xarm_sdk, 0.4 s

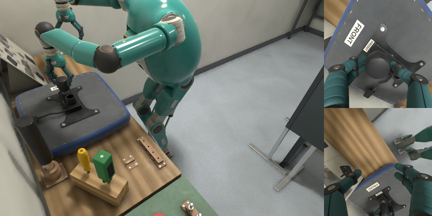R 417 -188 990, 0 0 -100, -89 46 0, 75, tips 0 -47 145, 12 46 147, -12 46 146. L 532 72 915, 0 0 -100, -68 73 0, 49, tips 0 33 145, 12 -33 146, -12 -33 146. Base. Camera 552 987 1523, -38 -63 -68, -87 49 4
right.set_servo_cartesian([417.5, -188.0, 989.6, 179.9, -0.2, -117.3])
right.set_gripper_position(507)
right.move_thumb(0.0, -46.7, 145.3)
right.move_index(11.5, 45.6, 146.5)
right.move_middle(-11.5, 45.6, 146.2)
left.set_servo_cartesian([531.8, 72.2, 915.1, -179.7, -0.1, -137.2])
left.set_gripper_position(329)
left.move_thumb(0.0, 33.3, 145.2)
left.move_index(11.5, -32.6, 146.3)
left.move_middle(-11.5, -32.7, 146.3)
base.move(0.0, 0.0, 0.0)

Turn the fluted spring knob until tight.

right.set_servo_cartesian([417.5, -187.9, 989.5, 179.9, -0.3, -117.3])
right.set_gripper_position(508)
right.move_thumb(0.0, -47.3, 145.6)
right.move_index(11.5, 45.9, 146.6)
right.move_middle(-11.5, 46.1, 146.2)
left.set_servo_cartesian([531.9, 72.4, 915.3, -179.8, 0.2, -108.0])
left.set_gripper_position(393)
left.move_thumb(0.0, 38.3, 145.2)
left.move_index(11.5, -37.6, 146.3)
left.move_middle(-11.5, -36.0, 146.3)
base.move(0.0, -0.1, 0.0)
